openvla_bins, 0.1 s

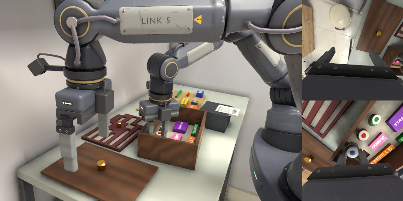R 18 114 714, -6 93 36, 90 -10 41, 36. L -117 85 437, -5 93 35, 26 -33 91, 110. Base. Camera 416, 5 -93 -35

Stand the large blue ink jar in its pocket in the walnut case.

128 129 129 128 128 128 80 128 128 128 128 128 128 255 128 128 128
